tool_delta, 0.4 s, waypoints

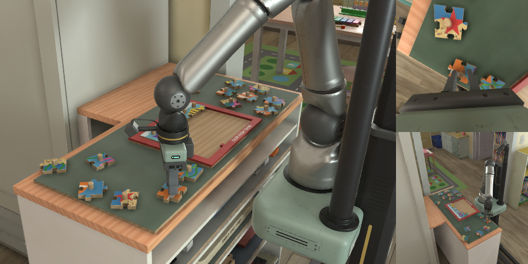R -42 609 901, 0 100 0, -17 0 99, 24. Base. Camera 643, 1 46 89, 100 -3 0

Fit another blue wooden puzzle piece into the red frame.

R501500491500500500476 B500500500
